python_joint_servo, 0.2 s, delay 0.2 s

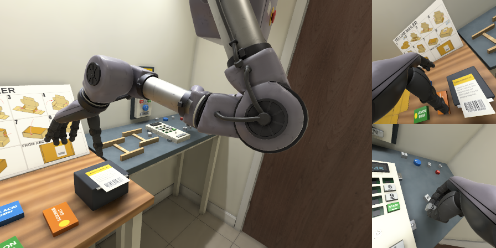R joints -28 11 104 -27 -64 77, 276 -416 68, -1 -1 -100, 49 -87 0, 14, tips 15 31 124, 22 59 126, 5 60 126, -11 40 59, -27 38 55. L joints -42 13 139 3 -60 12, 260 300 188, 0 0 -100, -100 0 0, 96, tips 15 12 123, 26 -105 124, 5 -106 125, -16 -106 122, -40 -102 103. Torso joints 698. Base. Camera -161 618 443, 38 -87 -32, -89 -43 13
right.servo_j([-0.483, 0.197, 1.823, -0.472, -1.118, 1.336])
right.gripper.move(0.014)
right.move_thumb(0.015, 0.031, 0.124)
right.move_index(0.022, 0.059, 0.126)
right.move_middle(0.005, 0.060, 0.126)
right.move_ring(-0.011, 0.040, 0.059)
right.move_little(-0.027, 0.038, 0.055)
left.servo_j([-0.731, 0.235, 2.427, 0.051, -1.045, 0.205])
left.gripper.move(0.096)
left.move_thumb(0.015, 0.012, 0.123)
left.move_index(0.026, -0.105, 0.124)
left.move_middle(0.005, -0.106, 0.125)
left.move_ring(-0.016, -0.106, 0.122)
left.move_little(-0.040, -0.102, 0.103)
torso.move(0.698)
base.move(0.000, 0.000, 0.000)

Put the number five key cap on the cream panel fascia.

right.servo_j([-0.344, 0.119, 1.798, -0.199, -0.869, 0.527])
right.gripper.move(0.000)
right.move_thumb(0.016, 0.041, 0.122)
right.move_index(0.021, 0.053, 0.124)
right.move_middle(0.005, 0.056, 0.123)
right.move_ring(-0.011, 0.041, 0.058)
right.move_little(-0.027, 0.039, 0.053)
left.servo_j([-0.731, 0.234, 2.427, 0.052, -1.045, 0.204])
